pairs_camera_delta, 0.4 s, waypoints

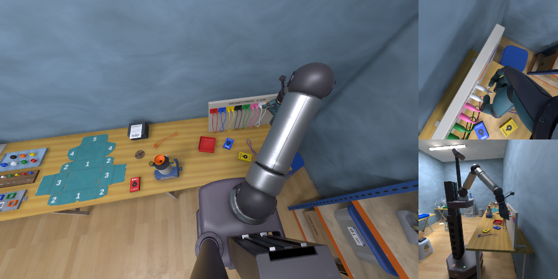R 359 -197 903, -61 22 76, 79 10 61, 13, tips 17 27 107, 17 66 107, 7 44 73, -10 40 65, -22 40 57. Base. Camera 901, 0 -51 -86

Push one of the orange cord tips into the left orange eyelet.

position x=+24 y=+33 z=-44 rotation rx=-0.2 ry=+0.0 rz=+0.0 grip=-3 thumb thumb_x=+1 thumb_y=+2 thumb_z=+0 index index_x=+0 index_y=-2 index_z=+1 middle middle_x=-1 middle_y=+0 middle_z=+2 ring ring_x=+0 ring_y=+0 ring_z=+0 little little_x=+0 little_y=+0 little_z=+1 | base forward=+0 left=+0 turn_left=+0.0
